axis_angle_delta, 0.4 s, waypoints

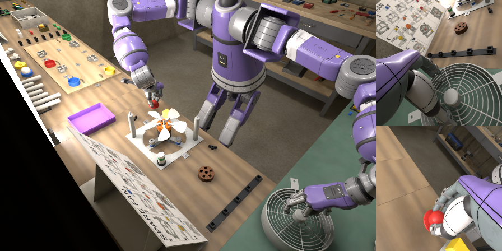R 344 -128 49, 1 0 -100, -88 -47 -1, 23, tips 14 27 124, 24 64 125, 6 66 124, -10 42 56. L 366 596 110, 0 0 -100, -64 77 0, 92, tips 16 8 124, 23 -96 126, 6 -101 125, -10 -40 66. Base. Camera 841 566 727, -52 -49 -70, -72 70 4

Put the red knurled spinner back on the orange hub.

right position: 0.3 0.6 9.2; rotation: -0.70 0.69 -0.18 0.1; gripper: 0.7; thumb: 0.2 1.8 -0.5; index: -0.2 -0.9 -0.2; middle: 0.0 -0.7 -0.2; ring: 0.0 0.1 0.0
left position: 0.0 0.0 -0.8; gripper: 5.6; thumb: -0.1 -1.9 0.0; index: 0.0 1.9 0.0; middle: 0.0 2.0 0.0; ring: 0.0 0.0 0.0
base: 0.0 0.0 0.0
